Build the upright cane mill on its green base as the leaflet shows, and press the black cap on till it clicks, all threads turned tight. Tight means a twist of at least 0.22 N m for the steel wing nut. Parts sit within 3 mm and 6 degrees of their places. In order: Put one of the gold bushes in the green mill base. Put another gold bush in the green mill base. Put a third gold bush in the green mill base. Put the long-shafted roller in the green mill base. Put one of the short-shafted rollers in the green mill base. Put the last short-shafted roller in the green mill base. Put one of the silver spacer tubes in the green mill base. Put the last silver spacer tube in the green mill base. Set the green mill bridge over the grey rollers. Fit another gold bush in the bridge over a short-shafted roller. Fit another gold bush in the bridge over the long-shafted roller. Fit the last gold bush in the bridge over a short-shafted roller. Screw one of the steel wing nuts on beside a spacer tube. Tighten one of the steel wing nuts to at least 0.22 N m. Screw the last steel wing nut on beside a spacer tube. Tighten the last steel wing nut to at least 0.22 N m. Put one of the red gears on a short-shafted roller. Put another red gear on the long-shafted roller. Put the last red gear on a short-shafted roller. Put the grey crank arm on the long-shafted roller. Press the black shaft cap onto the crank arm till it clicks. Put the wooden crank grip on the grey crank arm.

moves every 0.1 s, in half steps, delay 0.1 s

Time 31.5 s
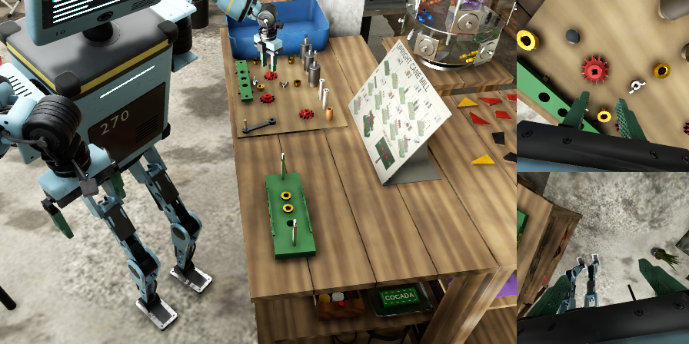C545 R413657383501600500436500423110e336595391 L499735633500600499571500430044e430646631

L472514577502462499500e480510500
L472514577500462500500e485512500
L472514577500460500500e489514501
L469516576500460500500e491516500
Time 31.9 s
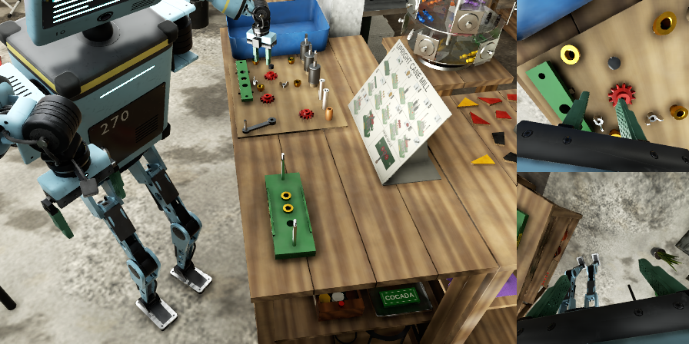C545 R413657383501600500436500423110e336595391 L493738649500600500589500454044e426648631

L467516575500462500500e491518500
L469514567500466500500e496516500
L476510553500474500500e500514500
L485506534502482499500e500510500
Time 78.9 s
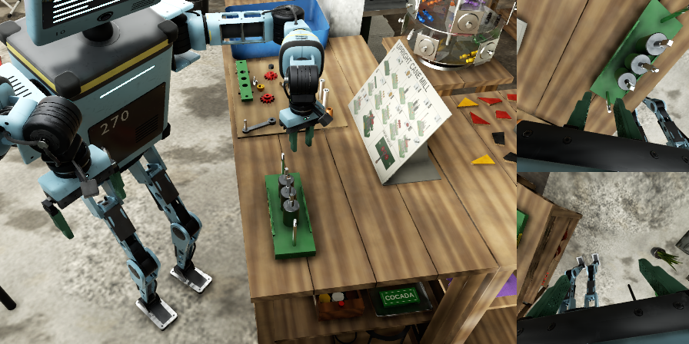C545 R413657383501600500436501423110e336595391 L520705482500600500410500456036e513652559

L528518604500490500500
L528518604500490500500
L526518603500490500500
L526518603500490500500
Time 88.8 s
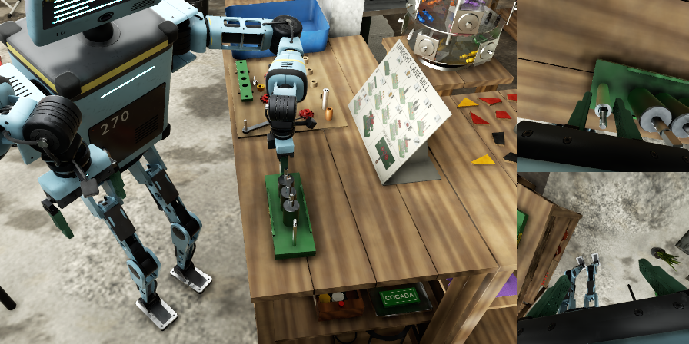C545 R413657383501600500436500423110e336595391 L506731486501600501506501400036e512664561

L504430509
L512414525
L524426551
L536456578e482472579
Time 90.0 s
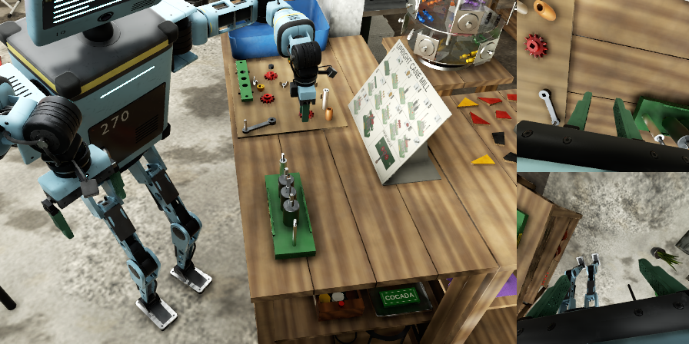C545 R413657383501600500436501423110e336595391 L528717531500600501506501400036e494653602

L548516599
L546516600
L546516600
L546516600
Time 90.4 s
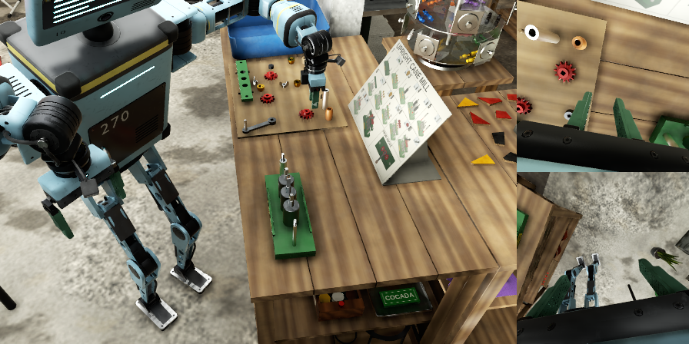C545 R413657383501600500436501423110e336595391 L538720552500600501506501400036e487652610

L549518601
L546520600500500500500
L541518589
L532514569
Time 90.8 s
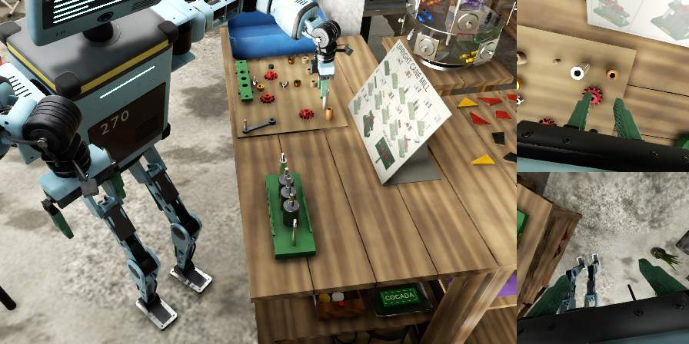C545 R413657383501600500436500423110e336595391 L547724573500600500506500400036e484650613

L520510544
L508504518
hold
hold
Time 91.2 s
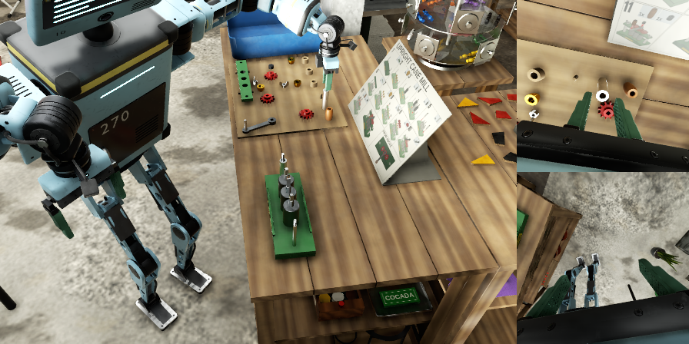C545 R413657383501600500436500423110e336595391 L551726581500600500506500400036e484650613

hold
L500516500
L500532500
L500538500
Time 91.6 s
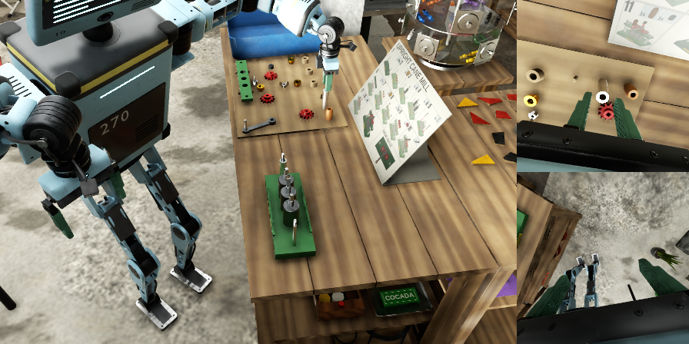C545 R413657383501600500436500423110e336595391 L551729581500600500506500400036e484651612

L500534500
L498530501
L500524500
L500514500
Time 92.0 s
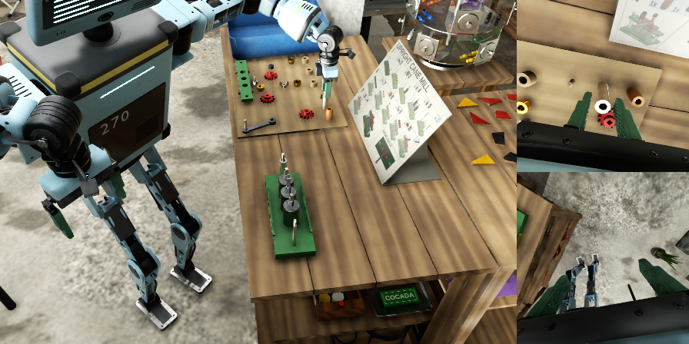C545 R413657383501600500436500423110e336595391 L551736581500600500506500400036e486652611

hold
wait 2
L500500500500500500464
hold
hold
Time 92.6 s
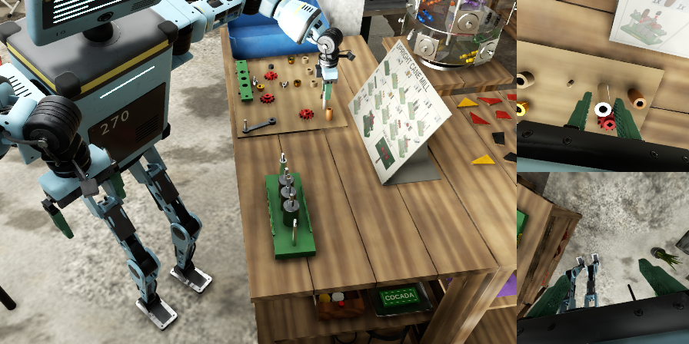C545 R413657383501600500436500423110e336595391 L551736581500600500506500400029e486652611

hold
hold
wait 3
L499472498
L499442494
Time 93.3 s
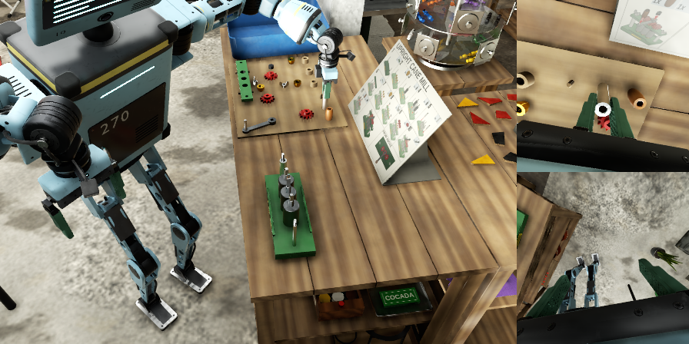C545 R413657383501600500436500423110e336595391 L551736581500600500506500400021e485652611

L493422475
L486420447
L479432422
L476454405
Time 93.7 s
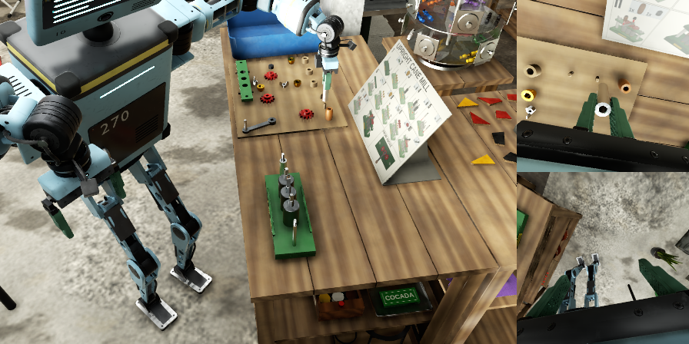C545 R412657383501600500436500423110e336595391 L549720573500600500506500400021e484650612

L473468395
L473474394
L473474394
L473474394
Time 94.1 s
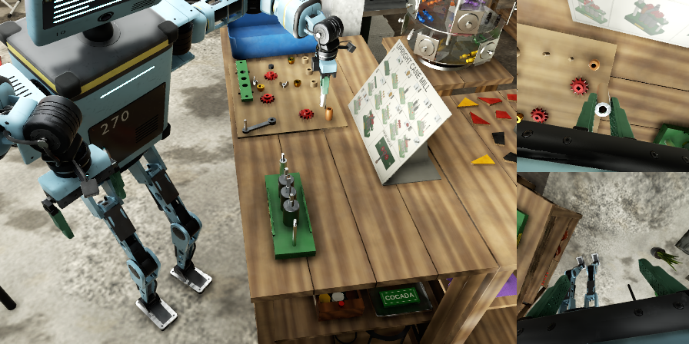C545 R413657383501600500436500423110e336595391 L543713551500600501506501400021e491652606

L473474395
L473474394e545506444
L473474394
L473470394
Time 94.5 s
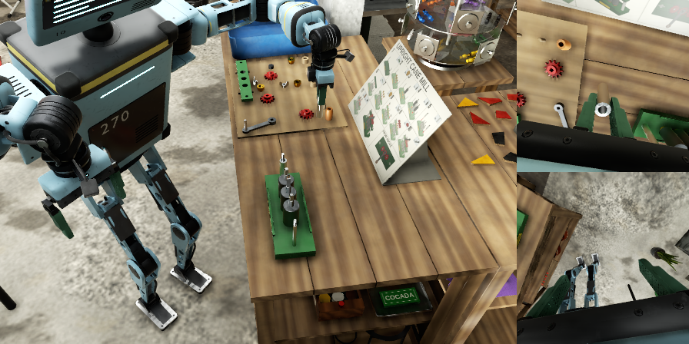C545 R413657383501600500436500423110e336595391 L538707529500600501506501400021e500654594

L471472394499500503500
L472474396
L473472394
L473472394
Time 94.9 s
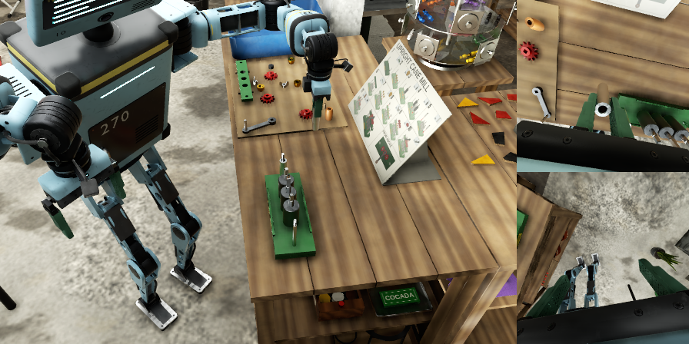C545 R413657383501600500436500423110e336595391 L532701506499600501506501400021e509655576

L473472395e526490409
L472472396
L472472396
L473472395
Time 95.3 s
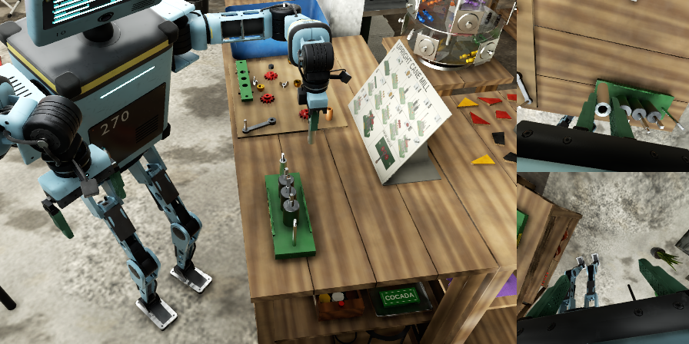C545 R413657383501600500436500423110e336595391 L526695484499600501506501400021e514653556

L473472395
L473474394
L473482394
L473494394
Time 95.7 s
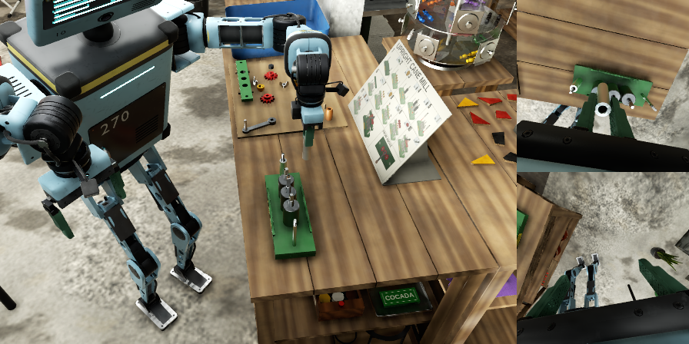C545 R413657383501600500436500423110e336595391 L520690461499600501506501400021e513651533

L473512395
L473526398
L473538398
L474544402
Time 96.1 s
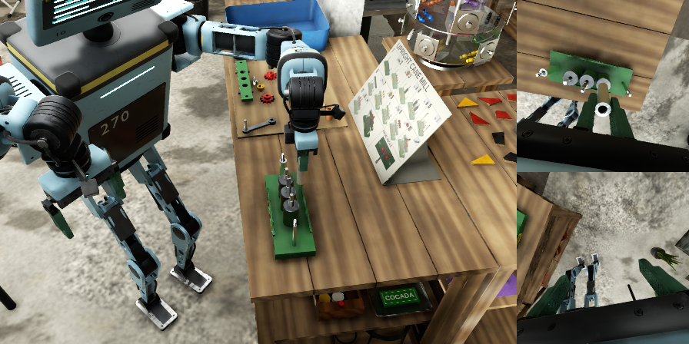C545 R413657383501600500436500423110e336595391 L514692438499600501506501400021e506651511

L481538421
L487528444
L495516471
L498508492
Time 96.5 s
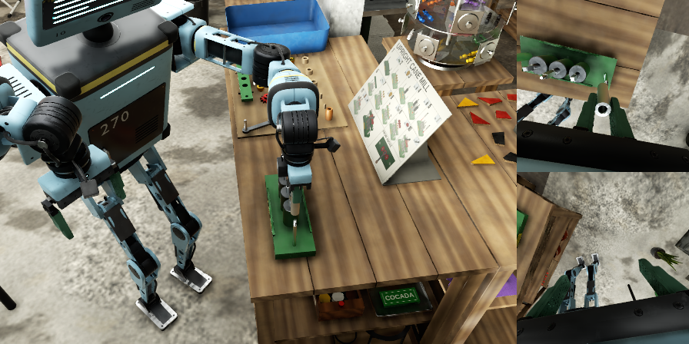C545 R412657383501600500436500423110e336595391 L510700423500600501506501400021e498653498

hold
L500500500
hold
L500502500
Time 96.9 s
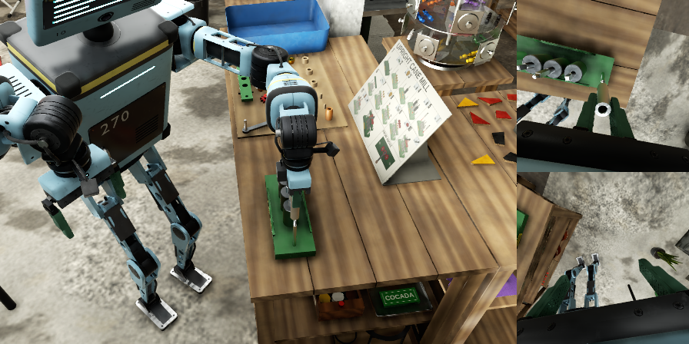C545 R413657383501600500436500423110e336595391 L510700423500600501506501400021e498653498

L503512501502500499500
L503526501
L502534499501500497500
L500538500
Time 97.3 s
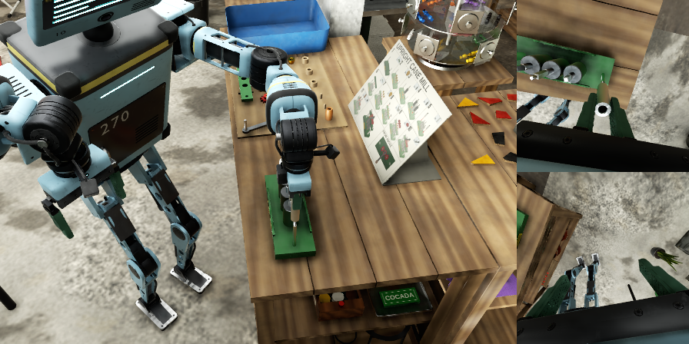C545 R413657383501600500436500423110e336595391 L510704423500600501506501400021e498655498

L500548500
L500558500
L500562500
L500562500
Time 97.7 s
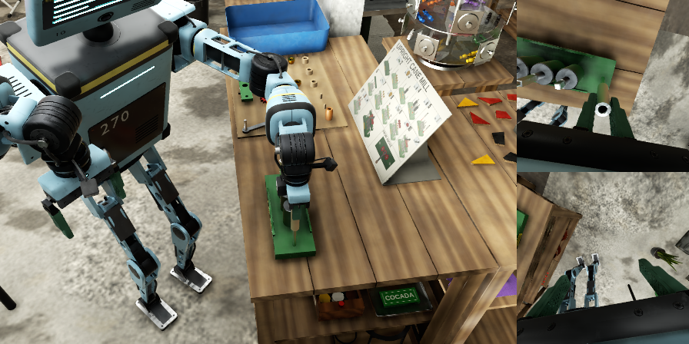C545 R413657383501600500436500423110e336595391 L510715423501600501506501400021e497661498

L500562500
L500558500
L500546500
L500534500
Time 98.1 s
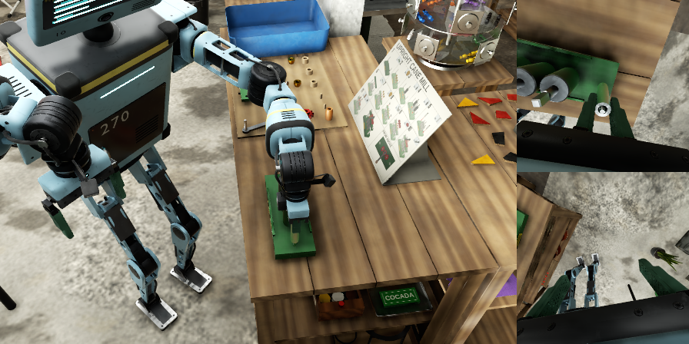C545 R413657383501600500436500423110e336595391 L510728423501600502506502400021e496667498

L500518500
hold
hold
L500502500500500500529
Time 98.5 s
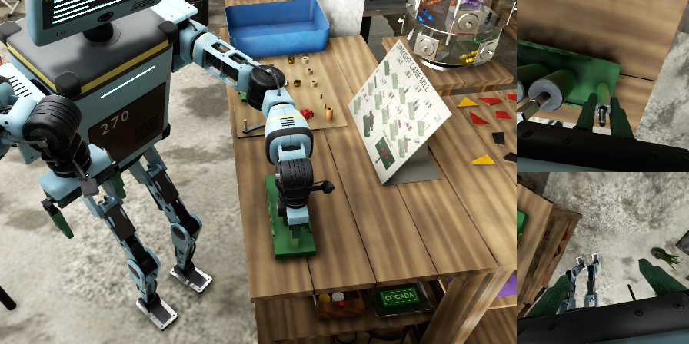C545 R413657383501600500436500423110e336595391 L510731423501600501506501400021e495668498

hold
hold
hold
hold
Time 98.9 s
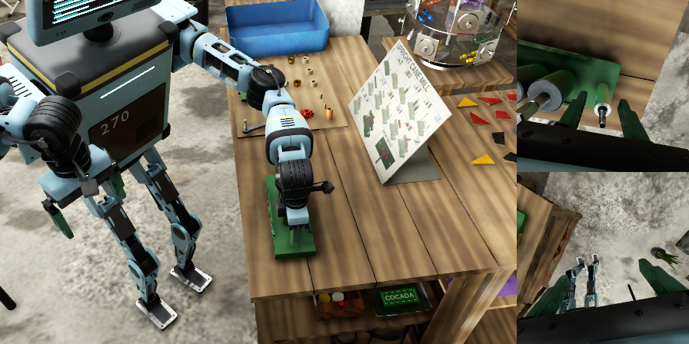C545 R413657383501600500436500423110e336595391 L510731423501600501506501400050e495668498

hold
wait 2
L500484500
L500458500
L502428504
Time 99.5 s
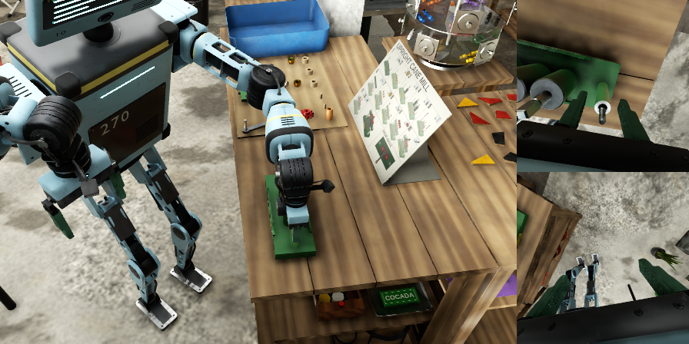C545 R413657383501600500436500423110e336595391 L510727423501600501506501400050e496666498

L501408513501502502500
L506404532501508502500
L511414557500516500500
L517436580500520500500
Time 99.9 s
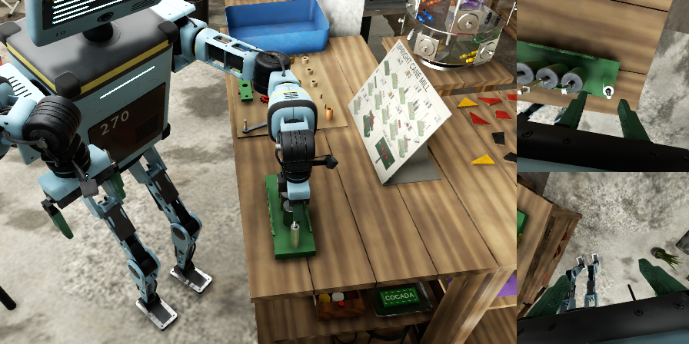C545 R412657383501600500436501423110e336595391 L512708429501600501500501400050e503657506

L520456596501524502500
L520476605501528502500
L517490609501530502500
L516502610501528502500
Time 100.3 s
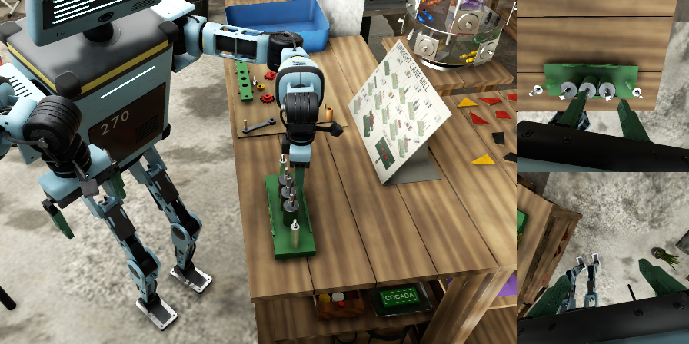C545 R413657383501600500436501423110e336595391 L516701451501600501481501402050e512656527

L511510609503528501500
L509516609503528501500e510502608
L507522609501530502500e502502609
L506526608501528502500
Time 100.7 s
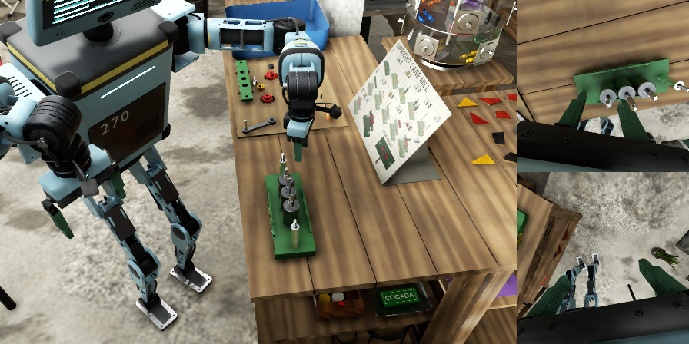C545 R413657383501600500436501423110e336595391 L518704474501600501461501408050e514656551

L504526608500528500500
L504526608500528500500
L504526608503528501500
L505526606503528501500
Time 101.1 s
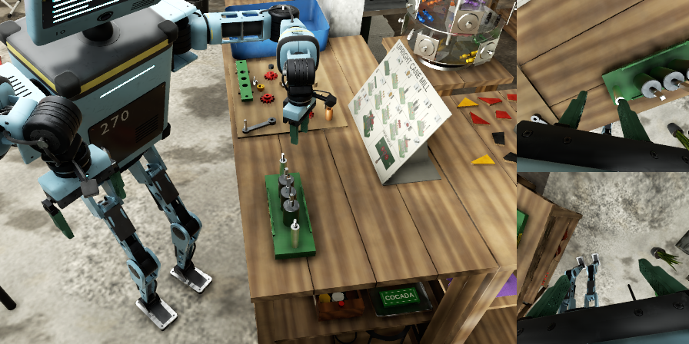C545 R413657383501600500436501423110e336595391 L519710497501600501442501418050e510658574

L503526607500528500500
L500526608500528500500
L497526607501528502500
L494526606501528502500
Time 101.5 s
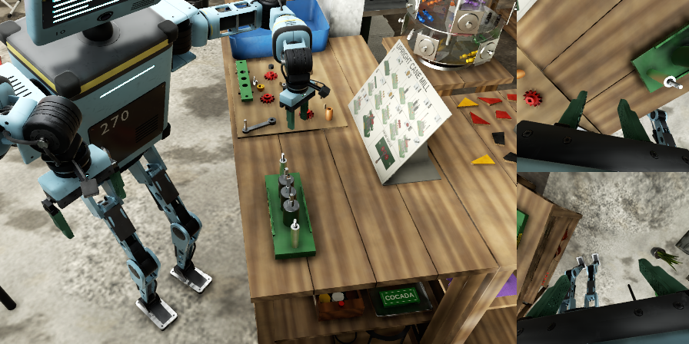C545 R413657383501600500436501423110e336595391 L519715521501600501426501432050e499656595

L492528605502528499500
L490528606502528499500
L490526606500528500500
L488528607500528500500e424474564
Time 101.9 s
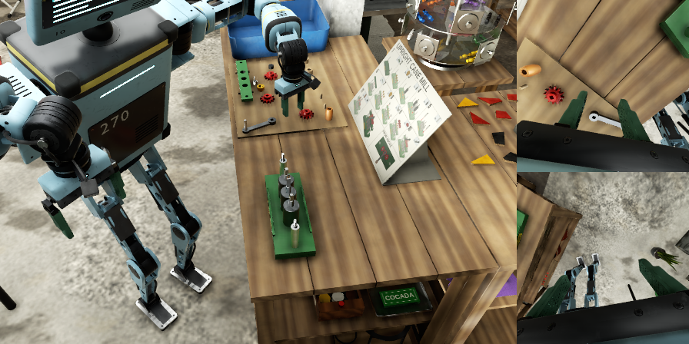C545 R413657383501600500436501423110e336595391 L517721543501600501414501449050e485650612

L487528605500528500500
L486526603500528500500
L483528605503528501500
L480528604502528499500
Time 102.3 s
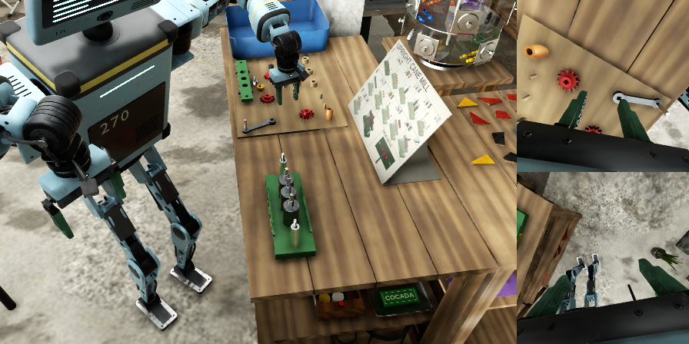C545 R413657383501600500436501423110e336594391 L513727566501600501405501468050e468644622

L477528603500528500500e429474528
L476526604500528500500e431478523
L474526605500528500500e439478515
L474528605501528502500e444478513
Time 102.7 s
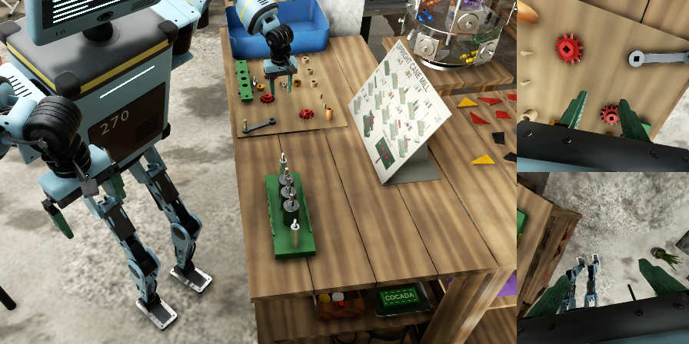C545 R413657383501600500436500423110e336595391 L508733588501600500401501488050e454639627

L475528602500528500500e451484509
L479524592502524499500e460490508
L482518575502520499500
L488512545500512500500
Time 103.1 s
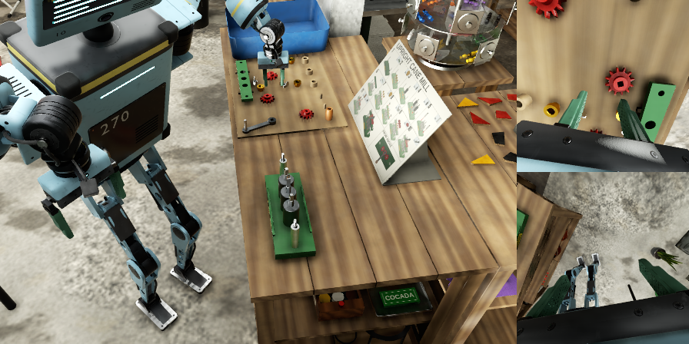C545 R413657383501600500436501423110e336595391 L503738607501600500400501506050e445636629

L496504520
L500500504
hold
hold
B499499505
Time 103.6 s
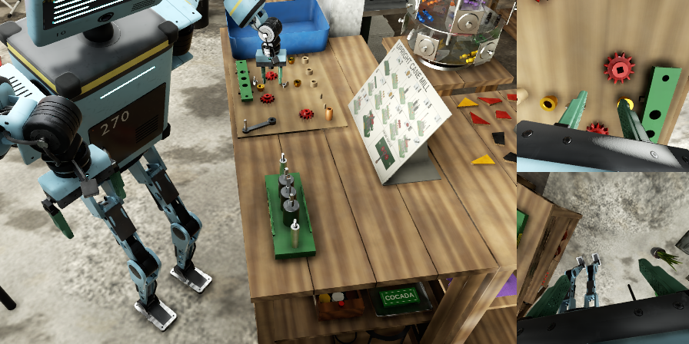C545 R413657383501600500436500423110e336595391 L503739610501600500400501508050e444636629

B497497519
B495493537
B493491551
B492490554
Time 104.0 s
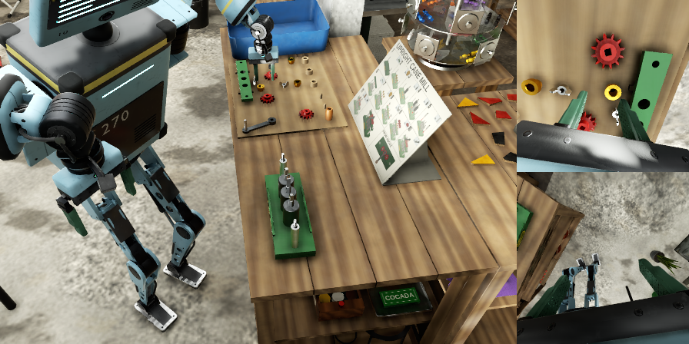C545 R421657386501600500443500418110e344595387 L489739620501600500400501498050e429636634

B493491547
B496494532
B499498514
hold
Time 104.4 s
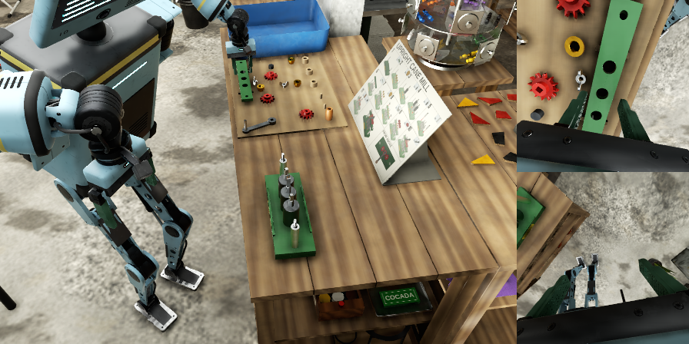C545 R430657390501600500452500412110e353595383 L473739630501600500401501488050e413636637

hold
hold
hold
hold
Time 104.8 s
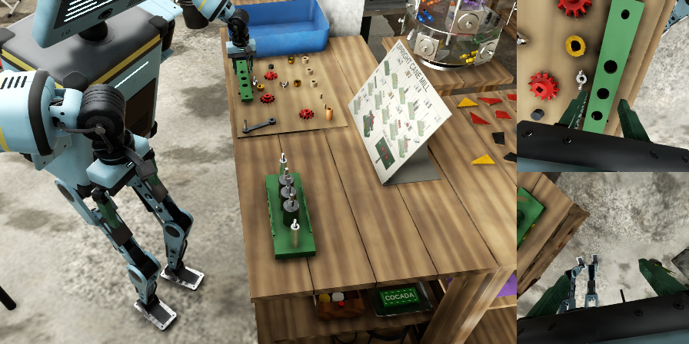C545 R430657390501600500452500412110e353595383 L474739629501600500401501488050e413636637

hold
L500502500
L498510501
L497518499501502502500
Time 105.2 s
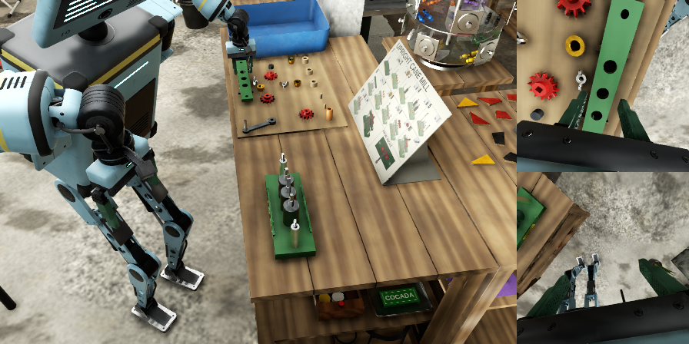C545 R430657390501600500452500412110e353595383 L474740630501600500401501488050e414636637

L499514498
L500506500
hold
hold
L501516502
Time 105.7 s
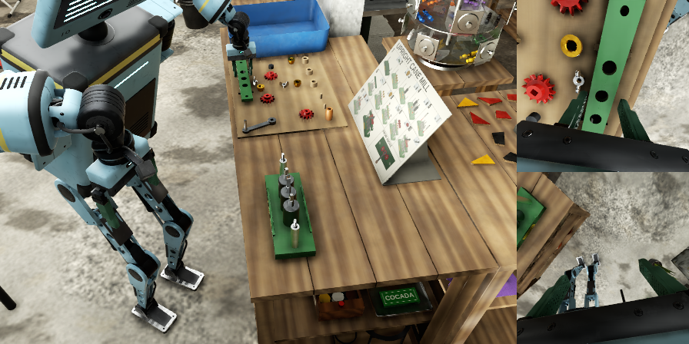C545 R430657390501600500452500412110e353595383 L474742629500600501401500489050e415637637

L502530504497502499500
L503534503
L503528501
L500516500
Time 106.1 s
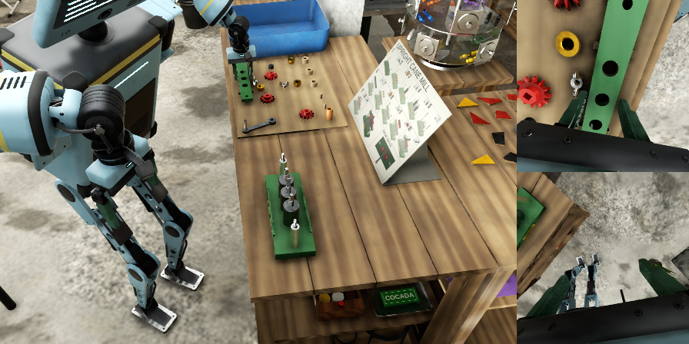C545 R430657390501600500452500412110e353595383 L474747630500600499400500490050e419639637

hold
hold
L500500500500500500460
L500500500500500500460
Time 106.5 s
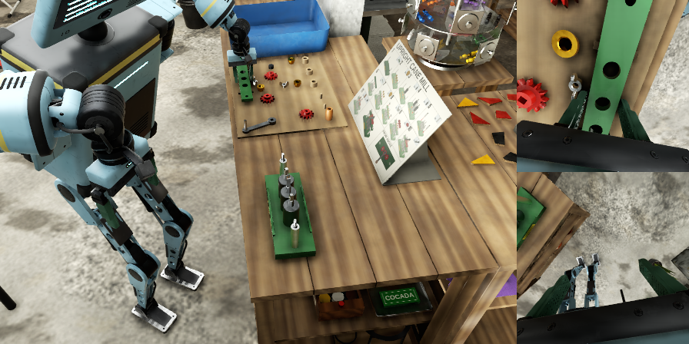C545 R430657390501600500452500412110e353595383 L474748630500600499400500490048e419639637

L500500500500500500460
L500500500500500500490
L500500500500500500490
L500500500500500500490
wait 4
L502472495e482494499
L508446483e475486498
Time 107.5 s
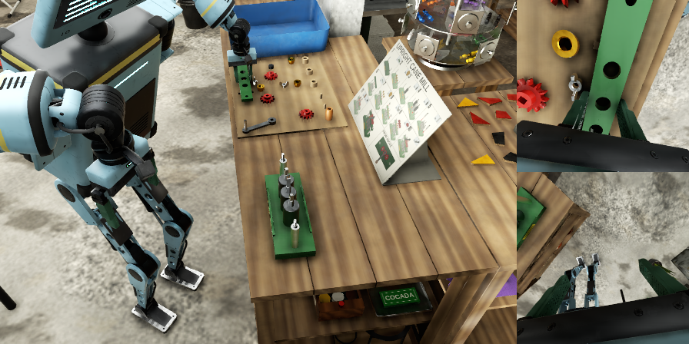C545 R430657390501600500452500412110e353595383 L474747630500600499400500490044e418639637

L524436451e490486498
L535442420e519494498
L547452401e537506498
L549460400500502500500e549514497
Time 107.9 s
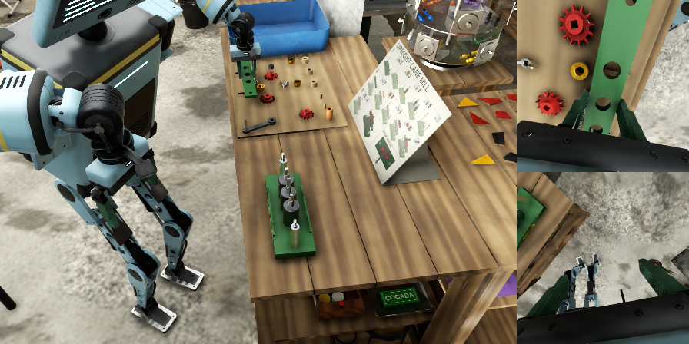C545 R430657390501600500452500412110e353595383 L481736615500600500401500490044e421637637

L549464400e558520497
L546464399e562524496
L543462398e567526489
L539466398e570528485
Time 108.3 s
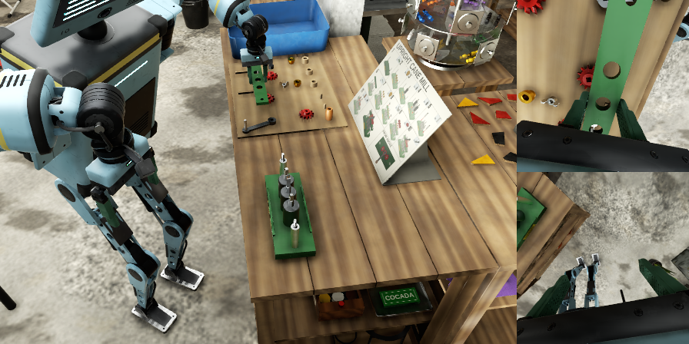C545 R430657390501600500452500412110e353595383 L491729594500600501400500490044e434642636

L535464395
L533462394
L526464395
L525464393
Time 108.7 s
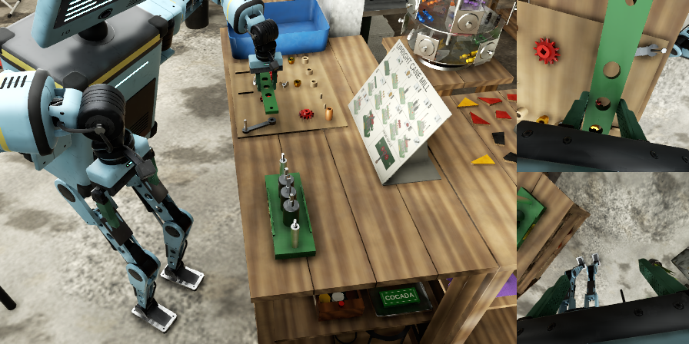C545 R430657390501600500452500412110e353595383 L498722572500600501400500490044e451649630

L523464392
L523464392497504499500
L521464393
L516464393
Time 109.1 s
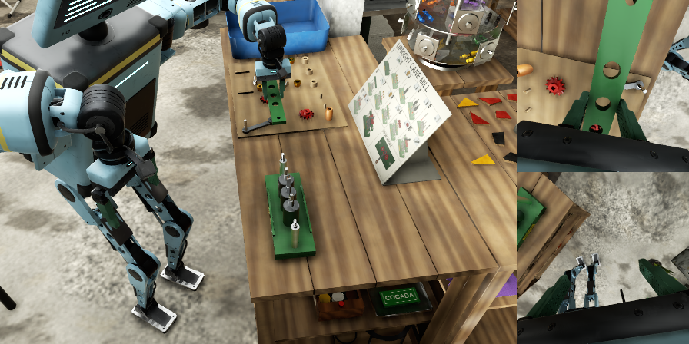C545 R430657390501600500452500412110e353595383 L503716549500600500400500492044e469655619

L509462390e576516423
L506460389e573506415
L502462391500502500500e568502409
L500464392e560502406
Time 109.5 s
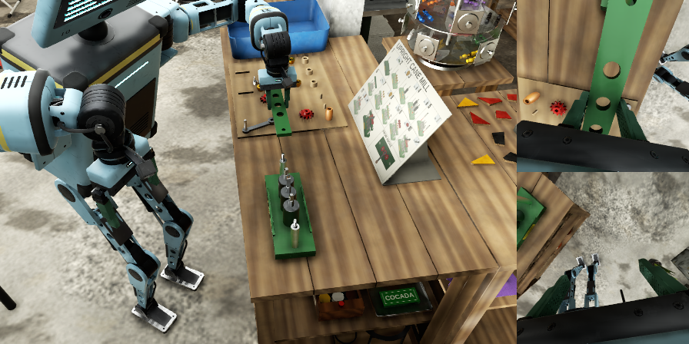C545 R430657390501600500452500412110e353595383 L505709526500600501400500492044e485658601

L500462392e552498403
L500462392e546494399
L498468391e539494398
L495472390e531494395
